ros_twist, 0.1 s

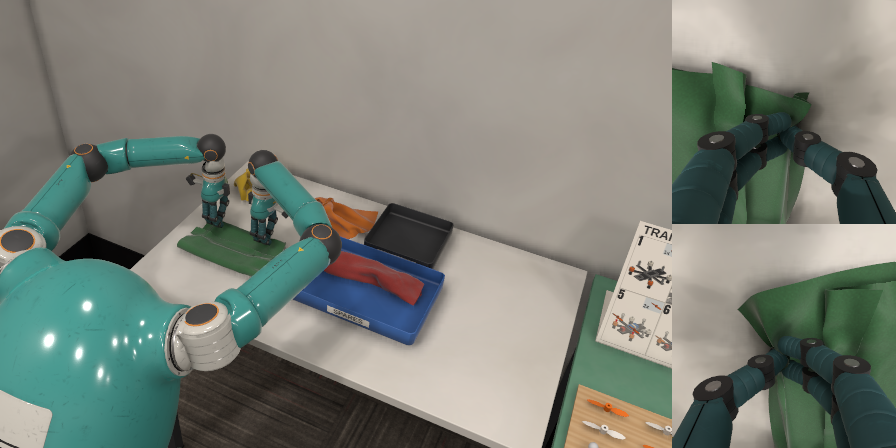R 586 -77 28, -1 -1 -100, -100 6 1, 0, tips 0 -5 146, 12 3 147, -12 5 147. L 587 74 28, 0 0 -100, 100 0 0, 0, tips 0 5 145, 12 -2 146, -12 -4 146. Base. Camera -546 -745 1163, 71 29 -64, 42 -91 5

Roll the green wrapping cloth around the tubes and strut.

right_twist: {linear: {x: -0.025, y: -0.004, z: 0.050}, angular: {x: 0.00, y: 0.00, z: 0.00}}
right_gripper: {position: 0.000}
right_thumb: {thumb_x: 0.000, thumb_y: 0.000, thumb_z: 0.000}
right_index: {index_x: 0.000, index_y: 0.000, index_z: 0.000}
right_middle: {middle_x: 0.000, middle_y: 0.000, middle_z: 0.000}
left_twist: {linear: {x: -0.028, y: 0.002, z: 0.050}, angular: {x: 0.00, y: 0.00, z: 0.00}}
left_gripper: {position: 0.000}
left_thumb: {thumb_x: 0.000, thumb_y: 0.000, thumb_z: 0.000}
left_index: {index_x: 0.000, index_y: 0.000, index_z: 0.000}
left_middle: {middle_x: 0.000, middle_y: 0.000, middle_z: 0.000}
cmd_vel: {linear: {x: 0.000, y: 0.000}, angular: {z: 0.00}}
